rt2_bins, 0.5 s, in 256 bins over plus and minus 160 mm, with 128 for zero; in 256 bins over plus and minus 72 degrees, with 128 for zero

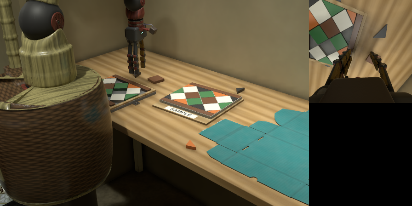R 485 284 83, 0 0 -100, 83 55 0, 65. Base. Camera -281 -1201 709, 44 79 -43, 86 -51 -5

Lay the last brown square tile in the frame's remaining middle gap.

0 184 122 104 128 128 83 129 128 128 128
